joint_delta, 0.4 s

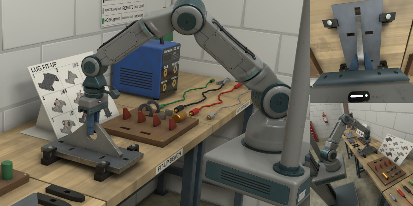R joints -46 45 -23 88 21 51 7, 558 292 930, 0 0 -100, -15 99 0, 16. Torso joints 549. Base. Camera -546 1505 1524, 55 -78 -29, -80 -59 6

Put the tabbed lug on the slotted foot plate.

R500496500501498503501484
